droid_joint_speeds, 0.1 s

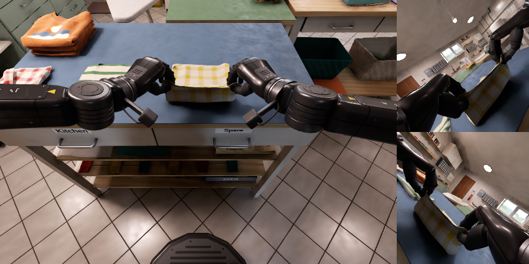R joints 87 55 -91 127 11 -46 79, 525 -96 960, 53 27 -80, 71 37 60, 1, tips 15 39 123, 21 54 125, 4 55 125, -13 49 121, -28 51 109. L joints 106 51 -112 125 4 -42 96, 529 81 958, 52 -29 -80, -70 39 -60, 0, tips 16 -40 123, 21 -55 125, 4 -54 125, -12 -50 122, -28 -52 109. Torso joints 229. Base. Head 0 49. Camera 120 0 1306, 58 0 -81, 0 -100 0

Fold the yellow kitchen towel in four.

[0.44, -0.27, -0.21, -0.56, 0.98, 0.17, -0.53, 1.00, 0.000, 0.000, 0.000, 0.000, 0.000, 0.000, 0.000, 0.000, 0.000, 0.000, 0.000, 0.000, 0.000, 0.000, 0.000, 0.49, -0.35, -0.36, -0.53, 0.89, 0.42, -0.36, 1.00, 0.000, 0.000, 0.000, 0.000, 0.000, 0.000, 0.000, 0.000, 0.000, 0.000, 0.000, 0.000, 0.000, 0.000, 0.000, 0.027, 0.000, 0.000, 0.00, 0.00, 0.00]
